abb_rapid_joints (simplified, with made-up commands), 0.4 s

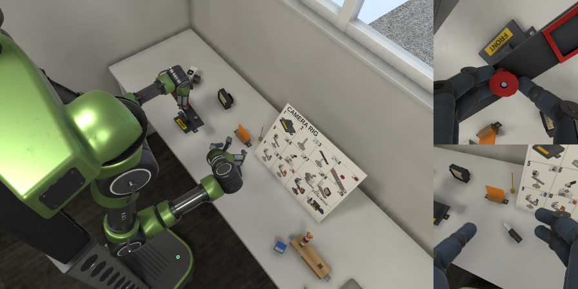R joints 23 -19 121 59 -88 43, 473 -221 1088, 75 14 -64, 18 -98 0, 69, tips 0 -44 146, 12 42 147, -12 42 147. L joints -12 18 71 -25 -61 -134, 613 145 947, -6 -3 -100, 89 46 -6, 25, tips 0 21 144, 12 -21 146, -12 -20 146. Torso joints 826. Base. Camera -44 -564 2124, 41 33 -85, 62 -78 0
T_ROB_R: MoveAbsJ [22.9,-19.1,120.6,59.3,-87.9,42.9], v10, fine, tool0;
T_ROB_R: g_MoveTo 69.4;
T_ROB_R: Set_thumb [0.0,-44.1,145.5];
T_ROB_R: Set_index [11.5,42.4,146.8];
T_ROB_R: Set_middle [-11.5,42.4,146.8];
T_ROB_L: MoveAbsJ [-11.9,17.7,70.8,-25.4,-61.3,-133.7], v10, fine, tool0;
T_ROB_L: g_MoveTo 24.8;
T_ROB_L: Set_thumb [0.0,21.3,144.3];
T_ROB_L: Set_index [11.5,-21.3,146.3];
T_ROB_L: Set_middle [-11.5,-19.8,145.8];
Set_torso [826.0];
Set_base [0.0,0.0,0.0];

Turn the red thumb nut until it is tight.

T_ROB_R: g_MoveTo 69.6;
T_ROB_R: Set_thumb [0.0,-44.2,144.9];
T_ROB_R: Set_index [11.5,42.7,146.9];
T_ROB_R: Set_middle [-11.5,42.7,146.9];
T_ROB_L: MoveAbsJ [-11.9,17.7,70.9,-25.3,-61.4,-133.8], v10, fine, tool0;
T_ROB_L: g_MoveTo 35.3;
T_ROB_L: Set_thumb [0.0,27.4,144.3];
T_ROB_L: Set_index [11.5,-27.3,146.4];
T_ROB_L: Set_middle [-11.5,-26.4,145.9];
Set_base [0.1,0.0,0.0];
